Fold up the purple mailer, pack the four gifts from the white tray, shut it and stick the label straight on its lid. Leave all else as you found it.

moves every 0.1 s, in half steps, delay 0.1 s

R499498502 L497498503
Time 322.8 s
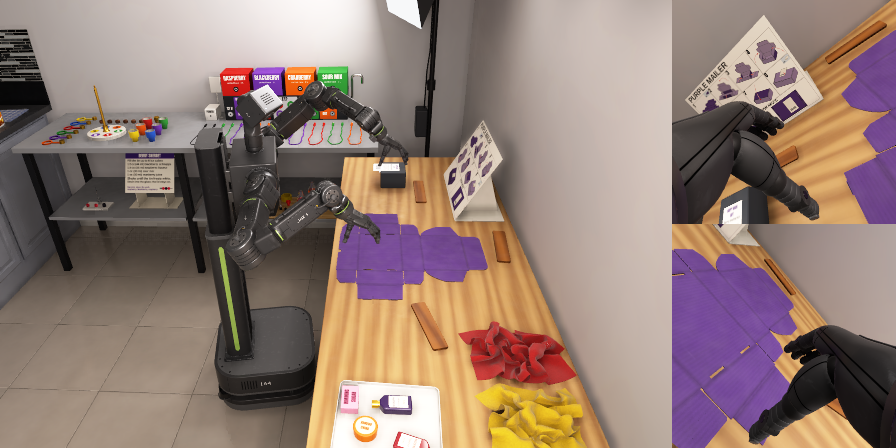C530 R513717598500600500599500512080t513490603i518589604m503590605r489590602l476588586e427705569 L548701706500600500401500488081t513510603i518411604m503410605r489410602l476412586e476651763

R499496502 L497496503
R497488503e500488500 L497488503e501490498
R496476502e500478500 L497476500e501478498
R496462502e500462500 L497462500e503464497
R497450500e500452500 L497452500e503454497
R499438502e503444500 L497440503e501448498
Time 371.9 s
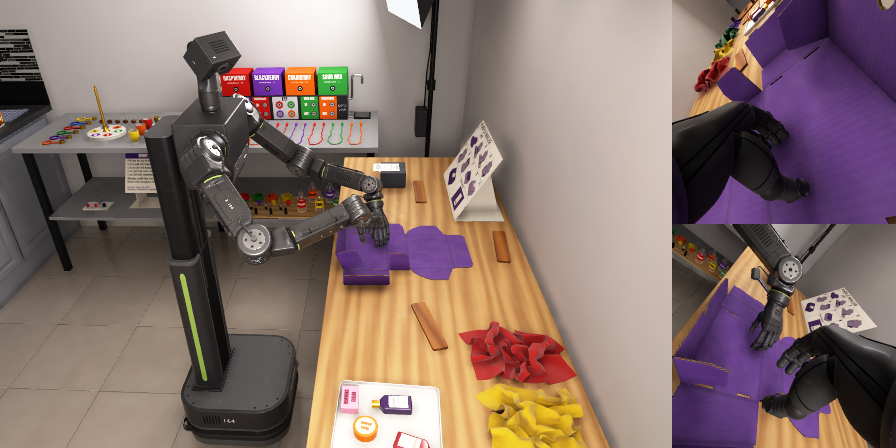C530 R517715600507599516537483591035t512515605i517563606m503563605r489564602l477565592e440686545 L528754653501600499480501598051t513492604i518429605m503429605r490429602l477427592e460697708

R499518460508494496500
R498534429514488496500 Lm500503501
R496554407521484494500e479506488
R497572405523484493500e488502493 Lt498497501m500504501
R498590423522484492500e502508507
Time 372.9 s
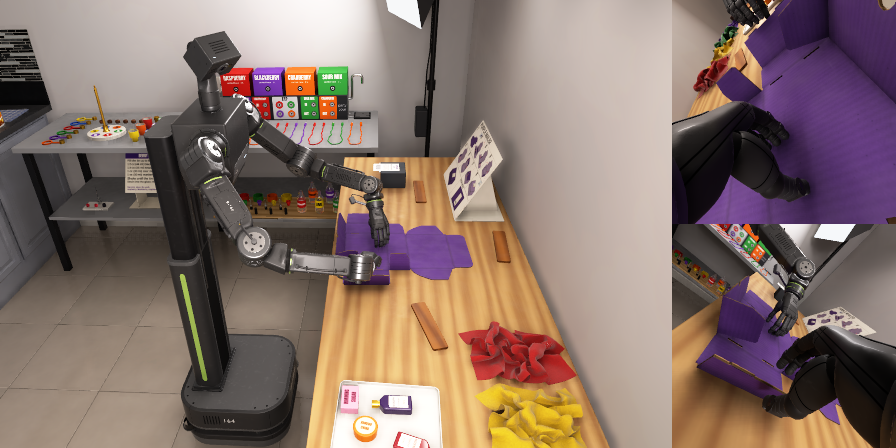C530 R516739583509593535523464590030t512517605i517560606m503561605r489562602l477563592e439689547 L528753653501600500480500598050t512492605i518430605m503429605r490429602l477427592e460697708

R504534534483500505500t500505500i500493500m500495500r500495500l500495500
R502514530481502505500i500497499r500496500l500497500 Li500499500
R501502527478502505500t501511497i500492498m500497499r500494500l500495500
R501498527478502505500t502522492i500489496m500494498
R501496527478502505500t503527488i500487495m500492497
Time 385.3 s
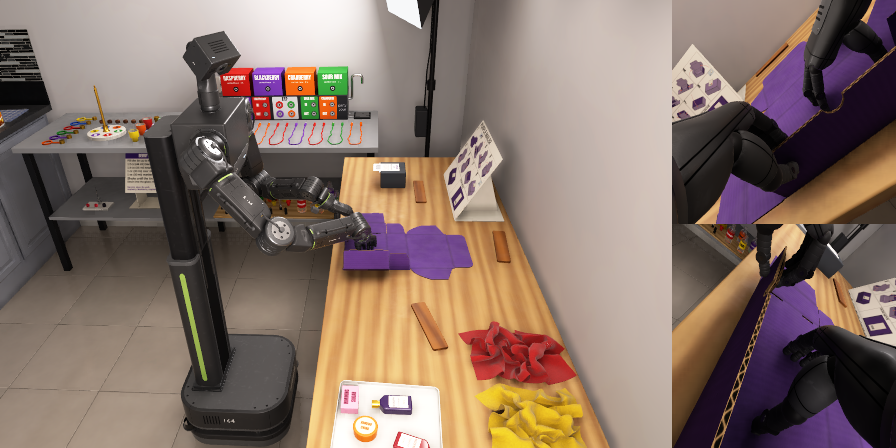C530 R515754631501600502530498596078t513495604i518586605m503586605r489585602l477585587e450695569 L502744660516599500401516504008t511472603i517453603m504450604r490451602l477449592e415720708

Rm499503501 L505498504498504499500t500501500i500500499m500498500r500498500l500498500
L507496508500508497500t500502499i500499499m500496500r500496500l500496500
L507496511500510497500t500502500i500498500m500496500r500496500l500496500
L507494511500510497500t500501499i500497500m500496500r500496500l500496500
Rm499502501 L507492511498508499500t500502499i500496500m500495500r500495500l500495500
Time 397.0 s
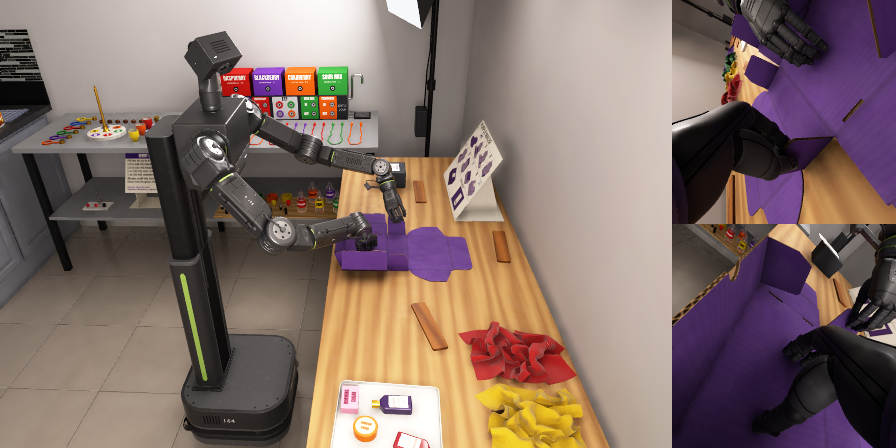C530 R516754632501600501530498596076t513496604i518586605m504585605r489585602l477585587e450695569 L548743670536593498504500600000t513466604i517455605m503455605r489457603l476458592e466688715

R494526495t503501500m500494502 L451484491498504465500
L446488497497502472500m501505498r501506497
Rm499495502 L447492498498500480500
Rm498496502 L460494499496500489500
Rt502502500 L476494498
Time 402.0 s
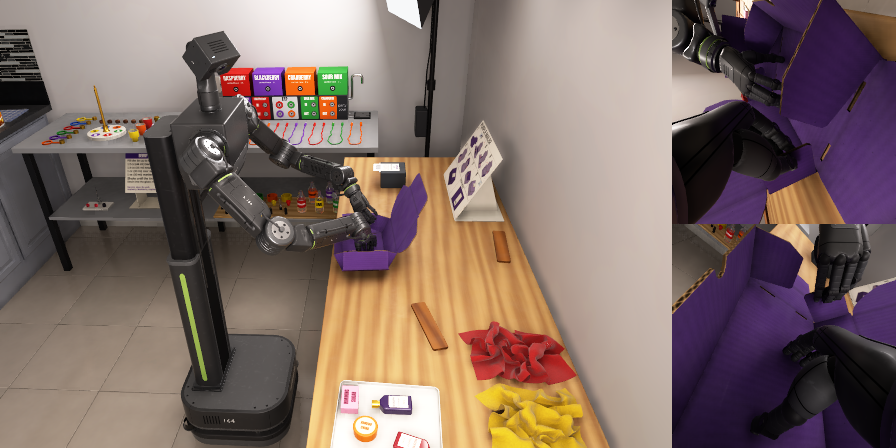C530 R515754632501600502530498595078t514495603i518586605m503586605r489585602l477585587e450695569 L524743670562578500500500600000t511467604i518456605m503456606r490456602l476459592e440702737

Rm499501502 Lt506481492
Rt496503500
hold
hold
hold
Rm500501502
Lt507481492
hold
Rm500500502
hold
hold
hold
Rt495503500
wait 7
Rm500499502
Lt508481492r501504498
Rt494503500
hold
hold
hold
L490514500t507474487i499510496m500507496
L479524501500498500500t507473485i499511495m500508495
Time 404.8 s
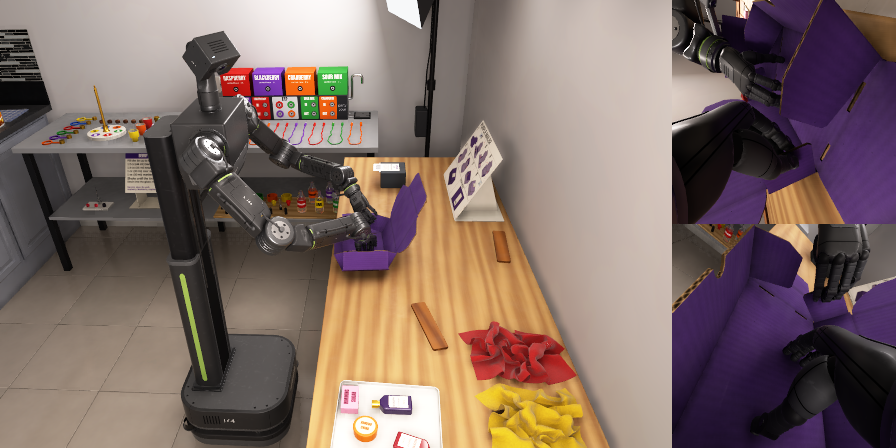C530 R515754632501600502530498595078t514495603i518586605m503586605r489585602l477585587e450695569 L524743670562579500500500600000t513466604i518455605m503455606r490456602l476459592e440702737

L472532500500498497500t507472485i499512495l500501500
L473536501500500497500m501508496l502502499
L477540502500500500500i499511495l504502499
Rt494503500 L483536502500500500500i499510496m502507497r500503499l505504498
L489528501499498502500
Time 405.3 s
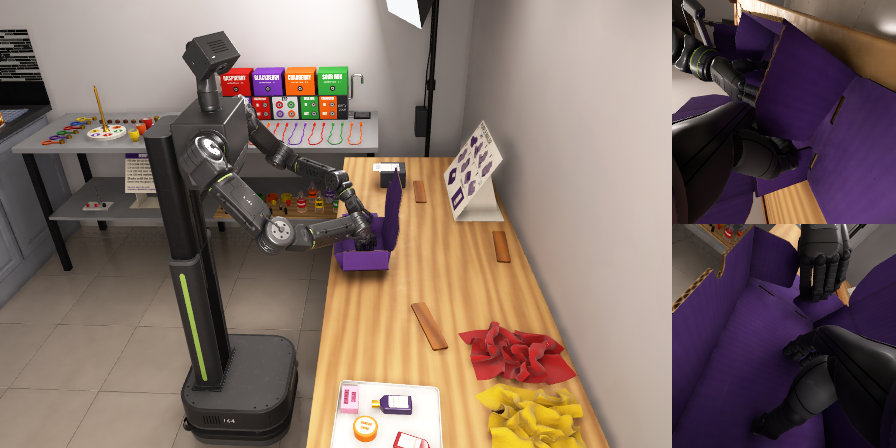C530 R515754632501600502530498595078t514495603i518586605m503586605r489585602l477585587e450695569 L520747670565576500500500600000t513466605i518456605m503456605r490456601l475457592e436703738

Ll502503499
hold
Rt493503500m500499503
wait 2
R498530496
R498524496m500499502
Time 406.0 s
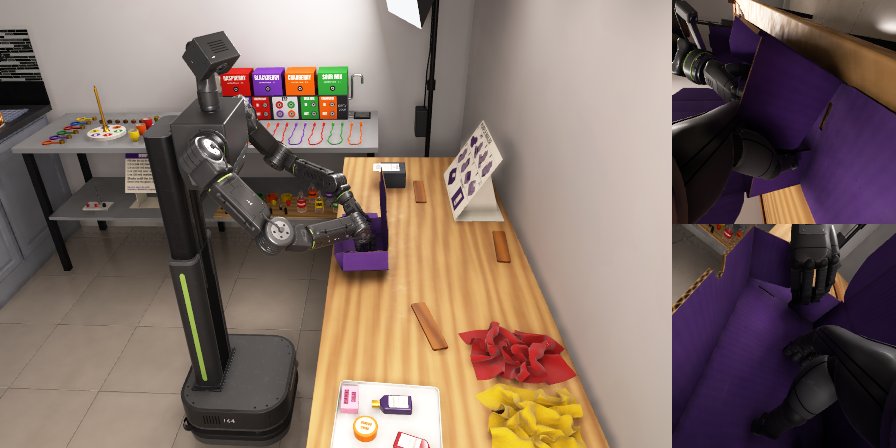C530 R515754632502600502531497595078t514495603i518586605m503586606r489585602l477585587e450695569 L519749670565576500500500600000t513466605i518456605m504456605r489456601l477457592e435704737

R494498495495494503500t493504500 L500510503
R488468493495492503500t496509502i500496500m500497500r500495500l500498501
R484438495497494503500t502509501i500490500m501491499r500490500l500493503e503476464 L500508503
R480410496503500500500i500488500r500487500l500491504e498470452 L499506504
R472398500511512496500t503502500i500489500m500490499r500494500l500492503 L499504504
R465396502519524492500t502503500i500495500m500495500r500494500l500494502
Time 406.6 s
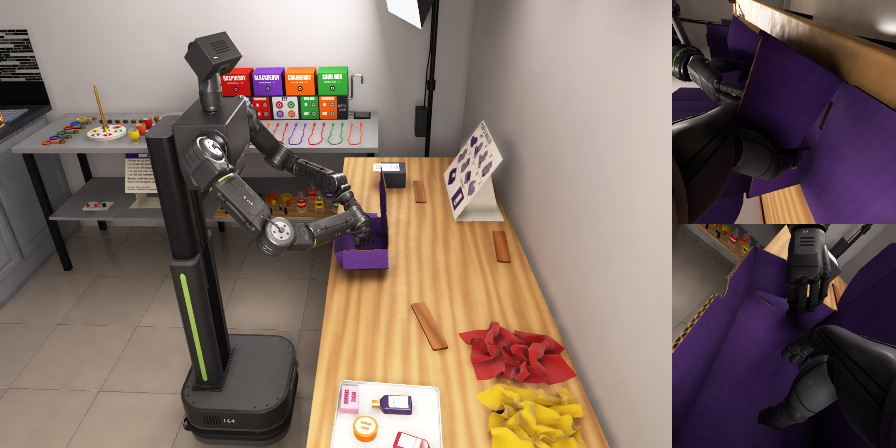C530 R513746631501600501528499596061t511504605i518577605m504580605r489577602l477579590e450692564 L519749670565576500500500600000t513466604i519456605m504456605r489456601l477458592e434704738

R458408504524534489500t501503500i500497500m500495500 Li498511495l501503499
R448426507527538486500t501501500m500500501l500498500
R438454509527540486500t501512500i500493500m500496500
R430478513525540485500t500501500i500499500m500497500
R425498516525540482500t500508500i500496500
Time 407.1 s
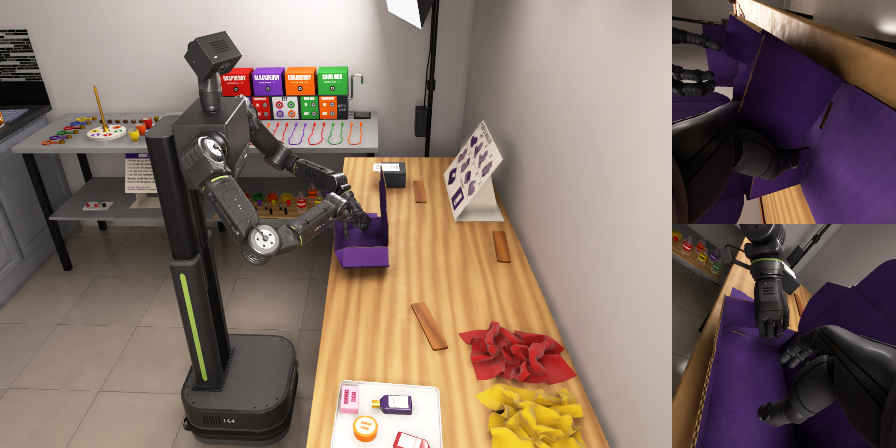C530 R505729632511598515547482586051t513508605i518570605m504574606r489571602l477573592e440692551 L519749670564576500500500600000t514466604i517455605m504456605r489457601l477459592e434704738

R421510518524540480500t499496500i500503500
R419516517522540479500
R419518517522542479500
R421520515522542479500 Li500512494r501502500l500503499
R426526518522542479500
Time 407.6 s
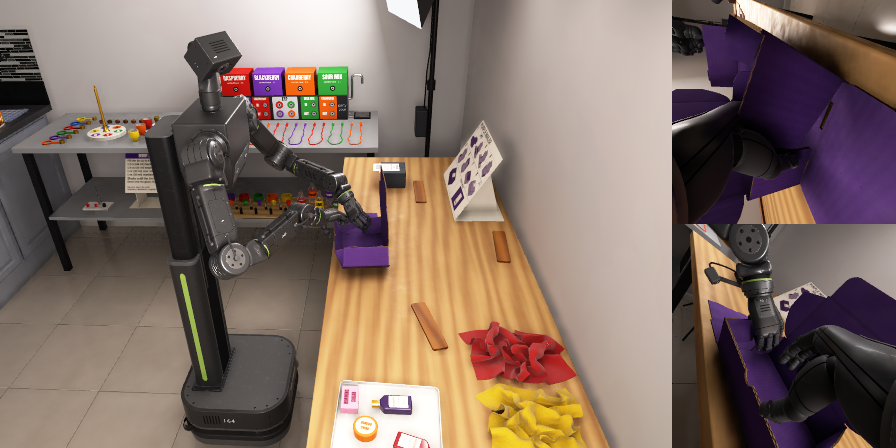C530 R490730636529592525566461565048t512509605i518570605m504571605r489571602l477573592e416705551 L519749670564576500500500600000t514466604i517455605m504456605r489457601l477459592e435704738

R441544522519542477500
R459568526517542475500
R480592530513540474500
R495600532510534478500
R510576526505524484500
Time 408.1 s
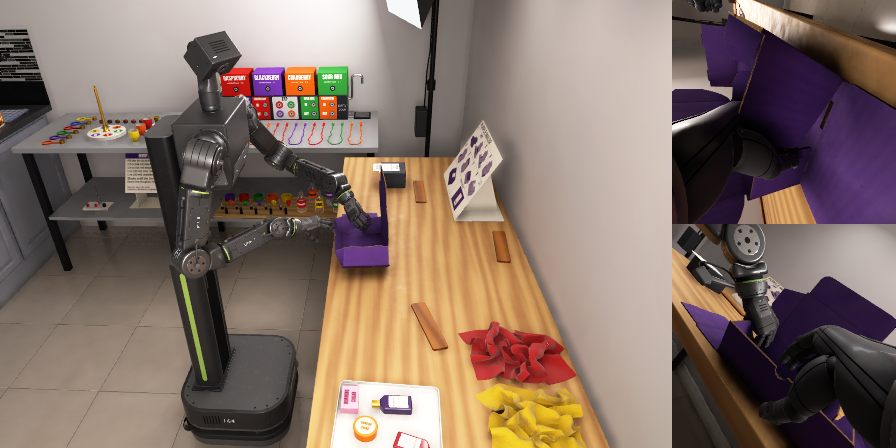C530 R481739640552581527573442537049t512509605i518570605m504571605r489571602l477573592e382716574 L519749670565576500500500600000t514466604i520456605m504456605r490457602l477459592e435704738

R520542519
R529508508
R533494501
R524490499
hold
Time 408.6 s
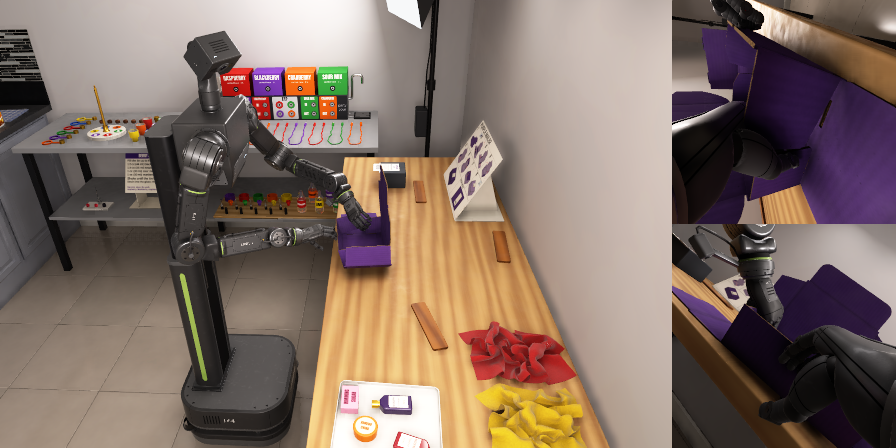C530 R485747644560577523571436527049t512509605i518570605m504570605r489571602l477573592e377717593 L519749670565576500500500600000t514466604i520455605m504456605r490457602l477459592e435704738

hold
hold
Li497512495r500502499l501503499
Rm500502500
hold
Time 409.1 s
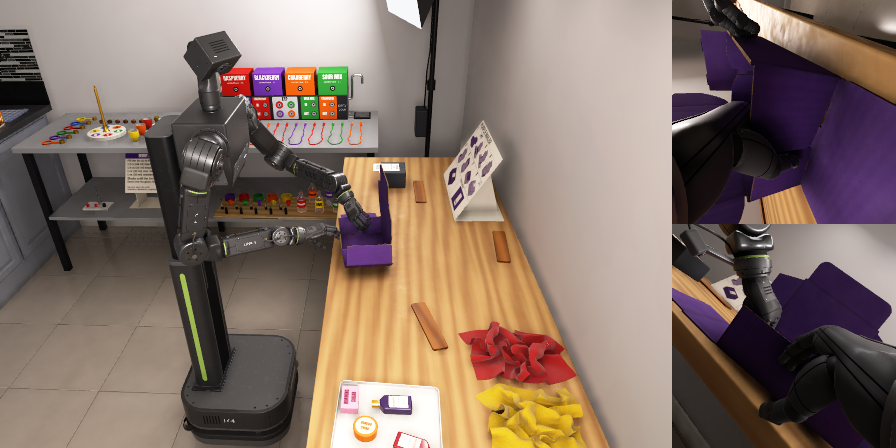C530 R487747643560577523572436528049t512509605i518570605m504570605r489571602l477573592e379718593 L519749670565576500499500600000t514466604i520455605m504457605r490457602l477460591e435704738

hold
R500500497m499502500
hold
hold
R498500499
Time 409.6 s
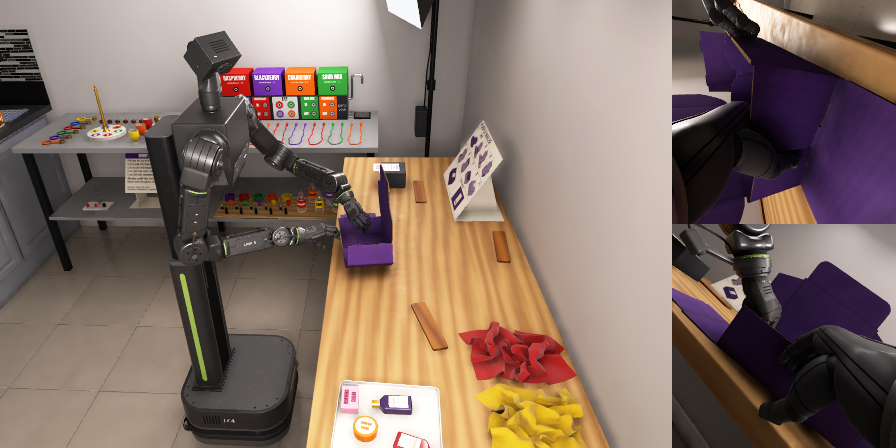C530 R487747643560577523572436528049t512508605i518570605m503571605r489571602l477573592e379718592 L519749670565576500500500600000t514466604i519455605m504457605r490458601l477460592e435704738

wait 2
R500500497 L499504502503500493500t505473486m499506498
R503500497500498500500 L496504502507502485500
R505500494500496500500m501501501 L496504502508504478500t505474487m500505498
R505498494500494500500 L496504502507504475500t505475488
R505498494500494500500m501500500 L497504500507504475500r500501500
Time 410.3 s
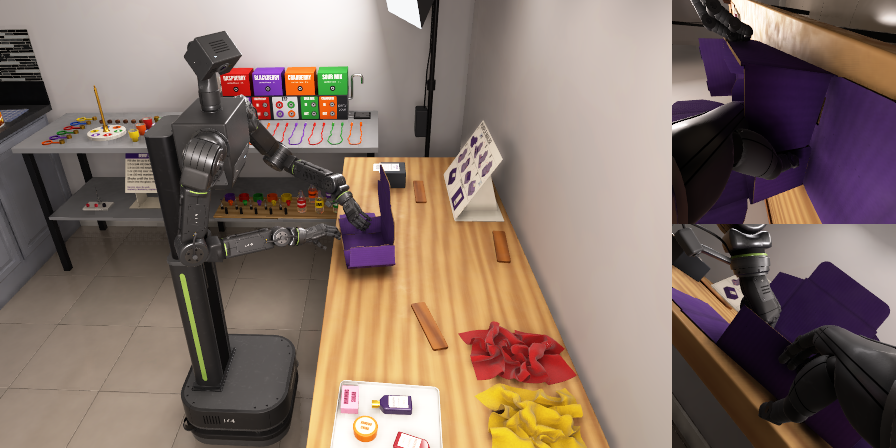C530 R487747643560577523571436528050t512508605i518570605m503571605r489571602l477573592e380718591 L519749670570572501501498600000t514466604i519455605m503457606r490458601l477460592e433705738

R505498494500494500500 L496504502509502474500t504476488
R505500494500494500500 L496504502509504474500t503476488
R505500494m499500500 L496506502509504474500
R504500495500496500500 L496510502506504479500r500502499l502502499
Lt500477489m500506496l500499500
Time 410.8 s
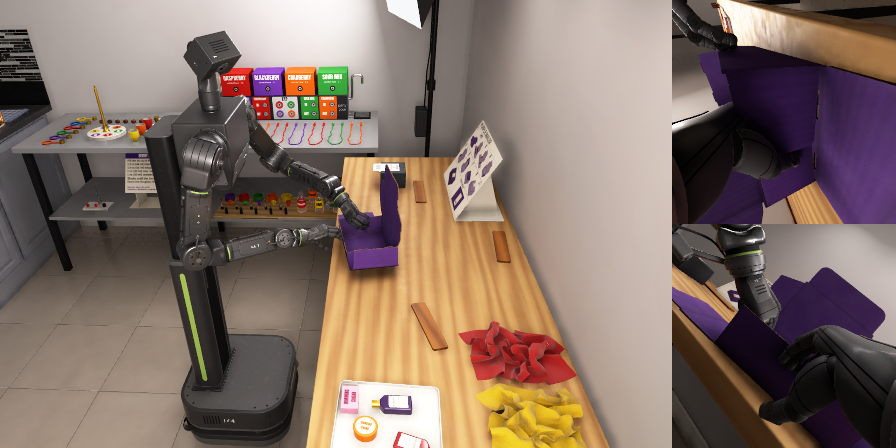C530 R488747642559577526570436531049t512508605i518570605m504570605r489571602l477573592e383718585 L519748670580560503502492600000t516465604i520454606m504457606r490458602l477461591e430706738

hold
Rm499502500
hold
hold
R491482470498492506500m499502500 L494514501502502491500
R484464438496484512500t500502500i500498500m500499500r500498500l500497500 L494514501503502493500
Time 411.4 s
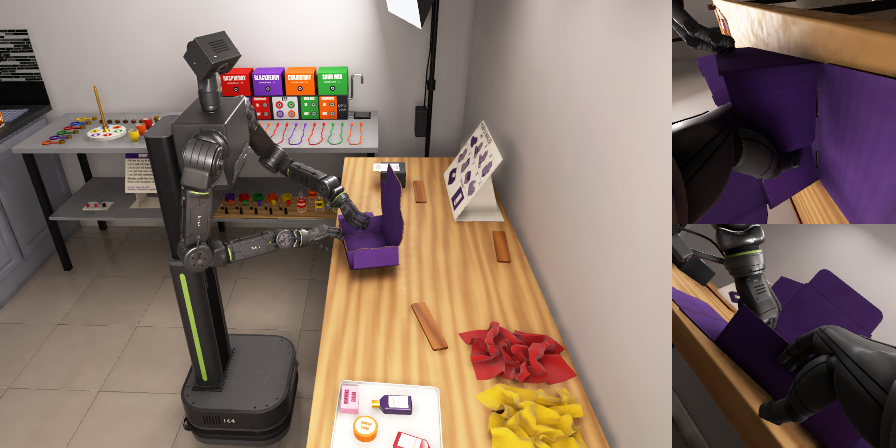C530 R489747641559577526570436532049t512508605i518570605m503570605r489571602l477573592e384718584 L519747670581558504502491600000t515466604i520454606m503457605r490459601l477460591e429706737

R481454402492474517500t501505500i500497500 L494514501505502494500
R488454382490468515500t501514498i500493499m501495499l500498500 L497514500507500495500
R504464372488462511500t500501500i500499500m500498500 L497514500507500495500
R519474366489460507500
R531482363491460505500 L496514505505502494500
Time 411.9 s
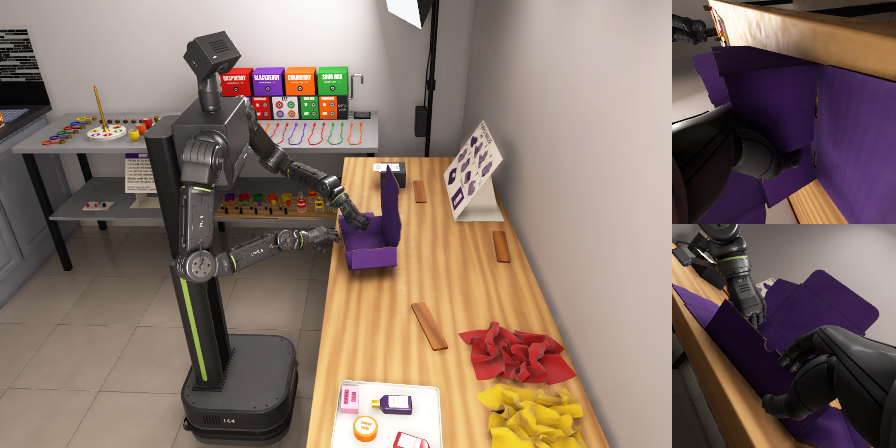C530 R486739623547583531568444547036t513517604i518565605m504567605r489569602l477570592e395705549 L519748670580559505503488599000t515466604i519454606m503457605r490459601l477460591e430707737

R536484360492460504500
R539484354490462502500e599326416
R540484349490464502500e578354448
R543486355492462504500e561396475
R551488374492460504500
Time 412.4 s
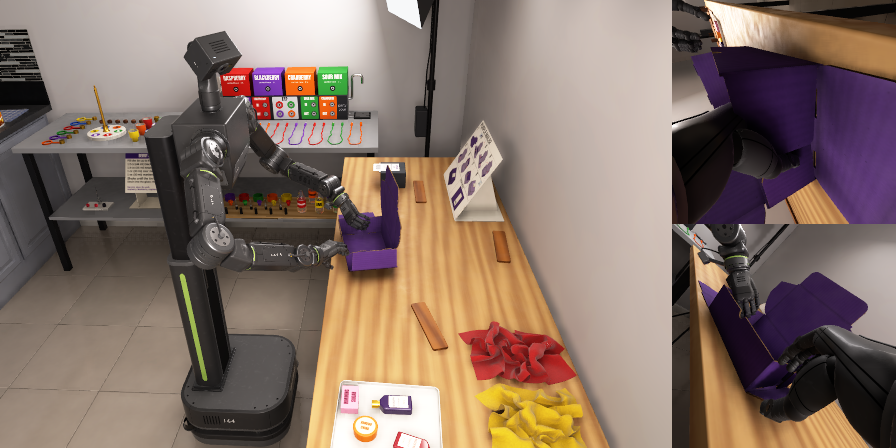C530 R493736596536585537552448568044t512511605i518568605m503568605r489569602l477570592e417671525 L519748670580559506503486599000t515466604i519454606m503457605r490459601l477460591e430707737

R569490415493464505500
R584494460495472503500
R597496501499480502500
R599498524500484500500
R597498532501488498500
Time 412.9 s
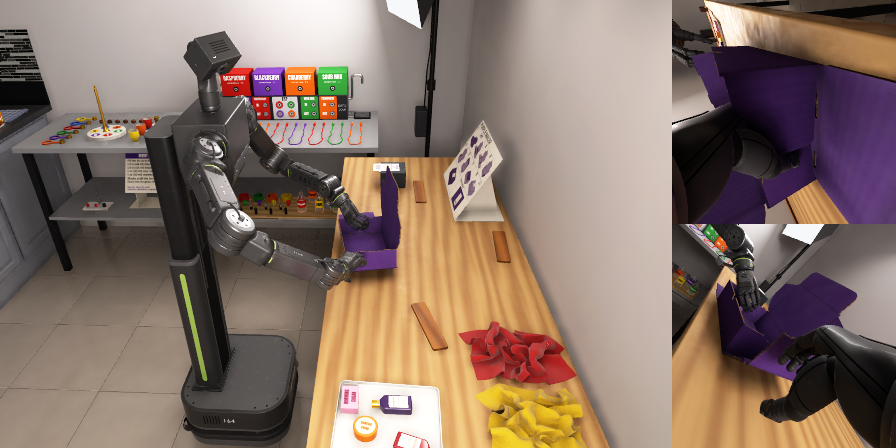C530 R507735579525587542536451580044t512511605i518568605m503568605r489569602l477570592e432665529 L519748670580559506503486599000t515466604i519454606m503457605r490459601l477460591e430707737

R587498532503490497500
R560498525
hold
hold
hold
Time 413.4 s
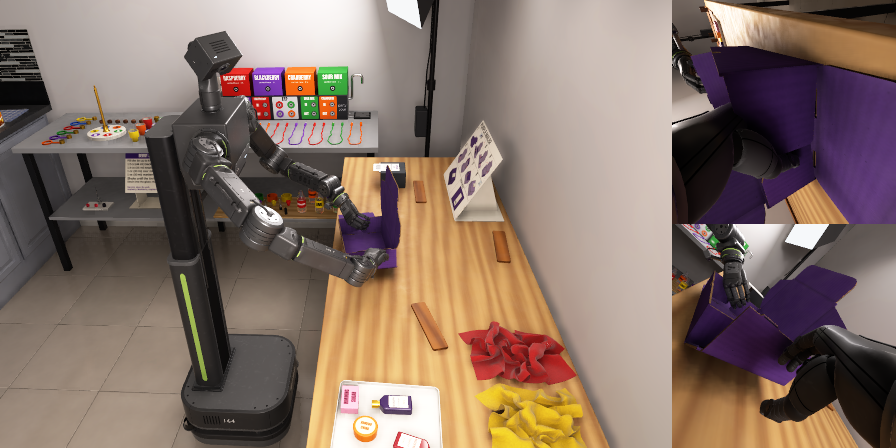C530 R523735584523586545529450581044t512511605i518568605m503568605r489569602l477570592e446670540 L519748670580559506503486599000t515466604i519454606m503457605r490459601l477460591e429707737

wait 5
R499500504
hold
hold
hold
R499498502 L498514506500500490500
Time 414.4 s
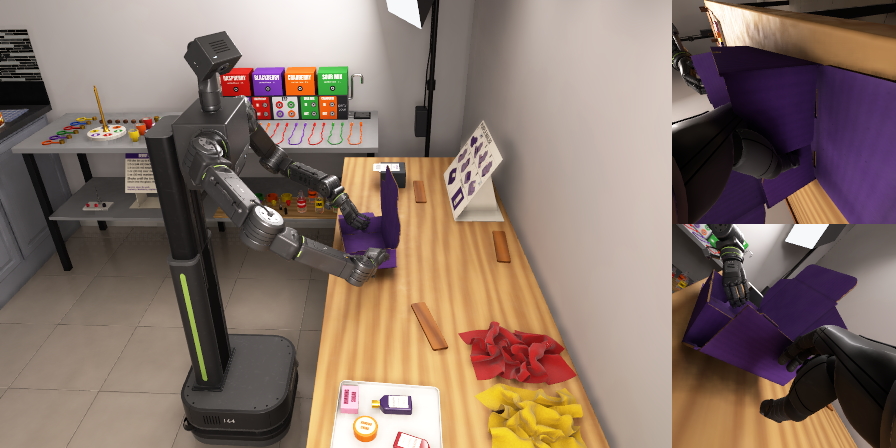C530 R523735584523586545530450581044t512511605i518568605m503568605r489569602l477570592e446670540 L519748670580559506503486599000t515466604i519454606m503457605r490459601l477460591e430707737

L498514506500500487500
L498516506501500486500
L498518506503502484500
hold
hold
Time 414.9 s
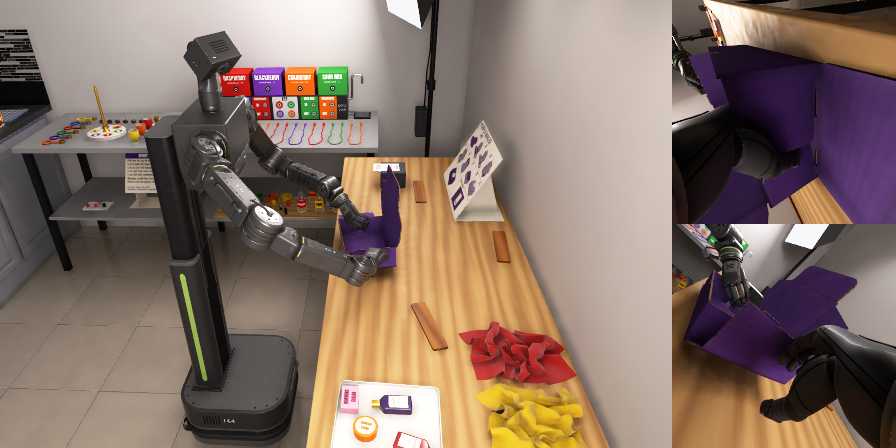C530 R523735584523586545530450581044t512511605i518568605m503568605r489569602l477570592e446670540 L519748670582557506502486599000t515466604i519454606m503457605r490459601l477460591e429707736

hold
hold
R492492522507498498500t500494500i500506500m500506500r500505500l500506500
R486486543514496496500t500492500i500508500m500508500r500507500l500507499
R485482563523490493500
R491480575528482494500
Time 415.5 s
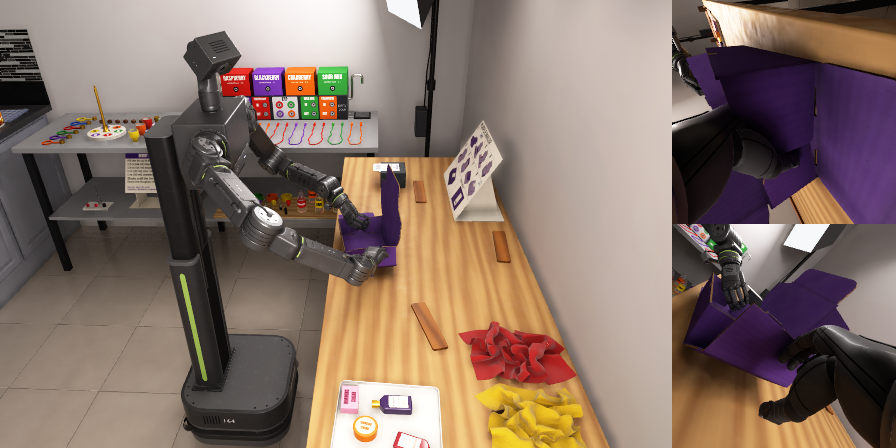C530 R522734587524585548528447580052t512507605i518572605m503572605r489572602l477576592e446671540 L519748670582556506502486599000t515466604i519454606m503457605r490459601l477460591e429707736

R495488583525476495500
R498494588520472498500i500501500
R500504582507472501500
R500510572499472502500t500501500i500498500m500497500r500496500l499499500
R502514555490482497500t500507500i500492500m500492500r500491500l499493500
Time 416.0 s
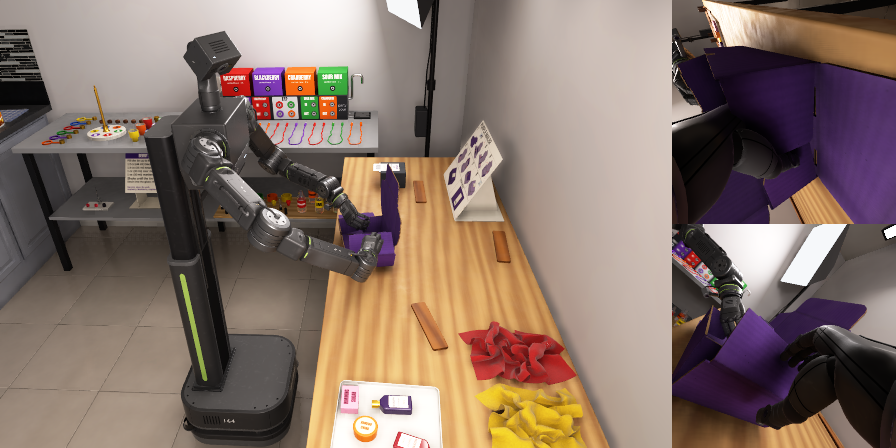C530 R521731603517575563515434574059t512503605i518575605m503576605r489575602l477574592e451676548 L519748670582556506502486599000t515466604i519454606m503457605r490460601l477460591e429707736

R499514540483492492500t500511500i500488500m500488500r500487500l499490500
R500512528482500488500i500488500m500488500r500488500l500492499
R500512523480504484500t500505500i500488500m500488500r500488500l500493499
R503510518481506482500t500496500i500487500m500488500r500489500l500490500
R501510514480506481500t500507499i500496499m500500499r500498500l500497500 L498518506
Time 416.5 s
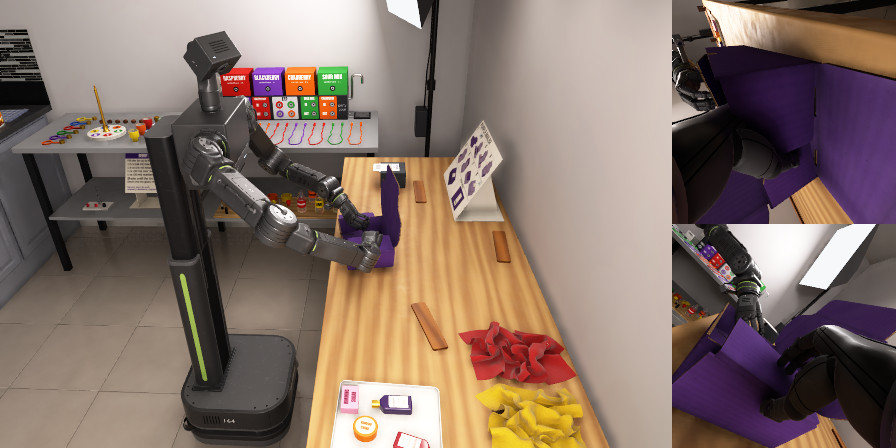C530 R521734611517580557506442581038t513512605i518563606m503562605r489561602l477563592e454675551 L519748670582556506502485599000t515466604i519454606m503457605r490460601l477460591e428707736

R504508511480506481500t502527494i500490497m500498498
R504510511480506481500t503536489i499488495m500498497
R505508509482508481500t501522494i499489496m500498499
R504510511481508479500t500508498i499486496m500493500r500495500l500495500
R504512514479506475500t500499501i500490498m500496501r500492500l500492500
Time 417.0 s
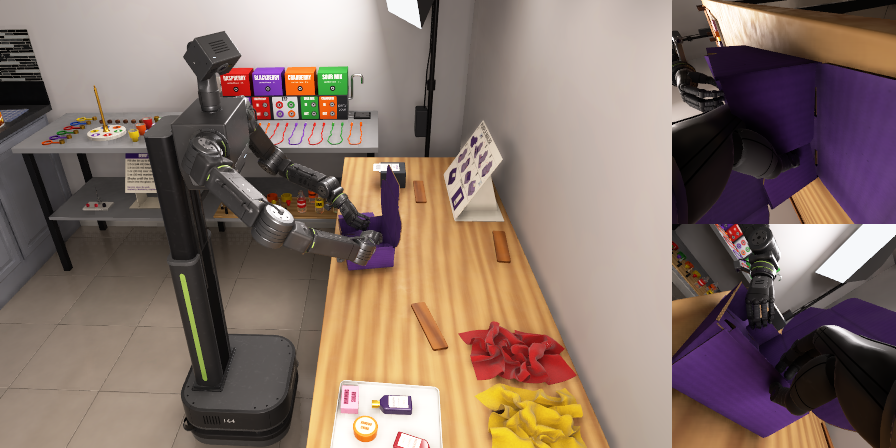C530 R522737613531584544503453588011t513531601i517555604m503555603r489558602l477560592e452673548 L519748670582556507502485599000t515466604i519454606m503457605r490459601l477460591e428708736

R507514513476506473500t500496502i501495500m500498501
R509516515474504469500t500497501i501498500
R510520513474504469500i500500501
R511522512474502471500
R510522510478502477500i500499500
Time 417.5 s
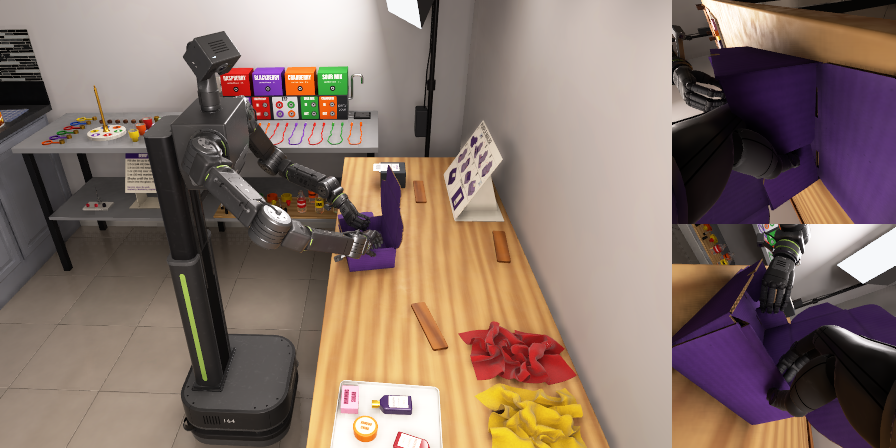C530 R524739614549582529498468595016t512524603i518551604m503553604r489551602l477552592e451673546 L519748670582556507501485599000t515466604i519454606m503457605r490459601l477460591e428708735

R509520508481500479500t501505499i500494498m500498500r500497500l500497500
R509520508482498481500t501506499i500493498m500497500
R509522502481496479500t501507499i500493498
R513526497482496478500t501508499
R515532491482496478500t502510498i500492498m500498499
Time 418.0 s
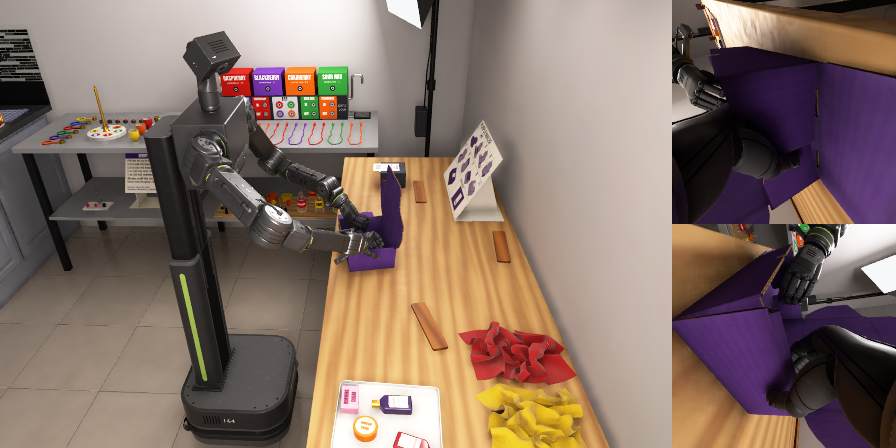C530 R526742615562577518494482598015t512523604i517552604m503551604r489548602l477549592e451674547 L519748670582556507501485599000t515466604i519454606m503457605r490459601l477460591e428708735

R514536489484498479500t502511497i500491497
R513534487t502511497i499489497m501496499r501498499
R510528490492502494500t502511497i499488496r501497499
Rt502510497r501496498
R505514494t503510497m500495498r501495498
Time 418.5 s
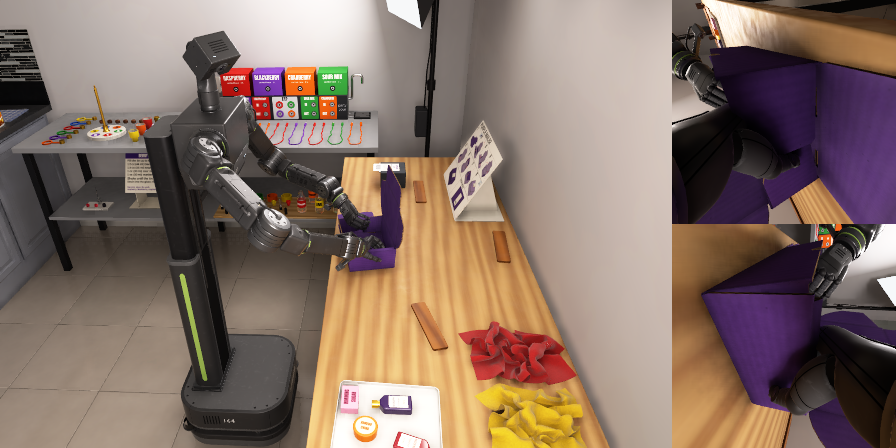C530 R528746614571569513490492599010t512528603i517551604m504551604r489550602l477549592e450678549 L519748670582557508501485599000t515466604i519454606m503457605r490459601l477460591e428708735

Rt503512496i500489496m500493497l500498500
Rt504513496
Rt504514496i500489497l501498499
Rt504515495i500490497m500494498r500495498l501497499
Rt505516494i500489496m500493497l501496499
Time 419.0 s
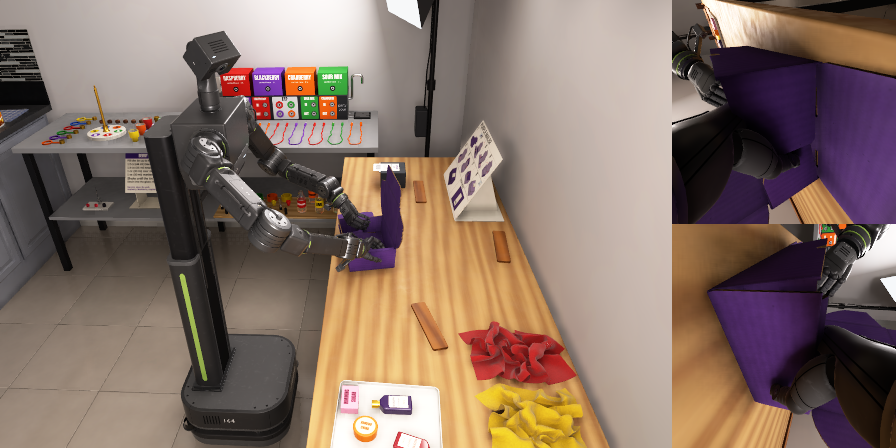C530 R528747614571569512490493599005t511530602i517547603m504548604r490549602l476549592e450678549 L519748670582557507501485599000t515466604i519454606m503457605r490459601l477460591e428708735

Rt505517493i500488495m500492497r500494498l501497499
Rt505519493
Rt505520492i499488495m501492497l501496499
R504512495t506521491i498489496l500497499
R504518495t506520492i498490497r501495498
R504524495t505515495i498493498m500494498
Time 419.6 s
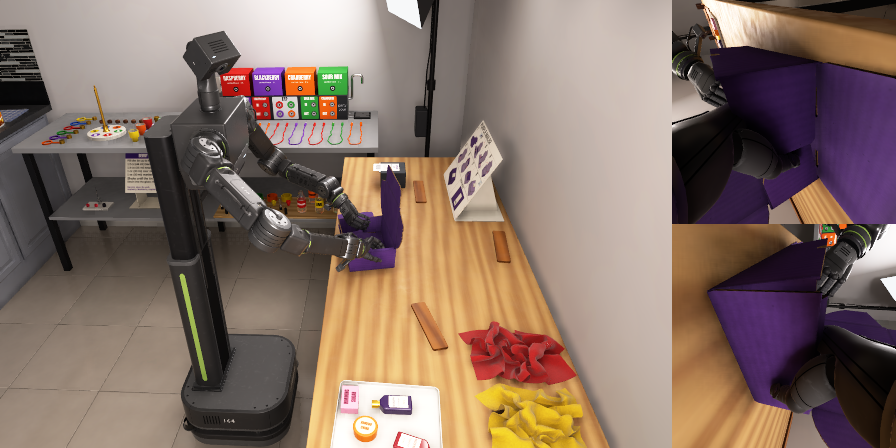C530 R528747614571569511490493599003t512530603i519546604m504547604r489548602l477549592e450678549 L519748670582557507501485599000t515466604i519454606m503457605r490459601l477460591e428708735

R504528495t505511497i499495498m500495498r501496498
R504530495t503511497m500497500r500499500l501498500
Rt503509497i500496498l501499500
Rt503508498i500497499m500498500r500500501
R504522495501500498500t503506498r500499500
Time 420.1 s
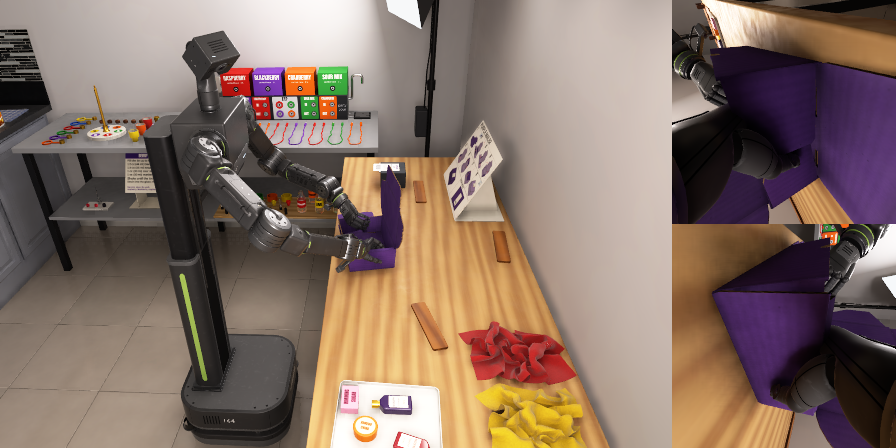C530 R528748614571570511491493599005t510530603i517546604m504548605r489549602l476549592e451678550 L519748670582556508501485599000t515466604i519454606m503457605r490459601l477460591e429708735

R504522495t503505499
Ri500497499
Rt503505499m500498499
Rt503504499
Rt501502500i500499500m500499500r500499500l500499500
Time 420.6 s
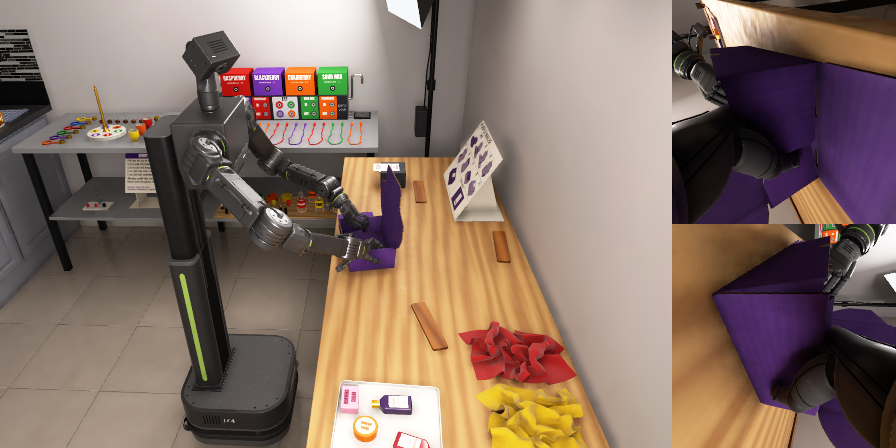C530 R528749614570571510492494599006t510529603i517547604m504548605r489549602l476550592e451678550 L519748670582557508501485599000t515466604i519454606m503457605r490459601l477460591e429708735

R504524495t499500500i500501500m500499500r500501500l500501500
R504526495t500499500m500501500
R505526494t500498500i500502500m500502500r500502500l500502500
R507526495i500501500
hold
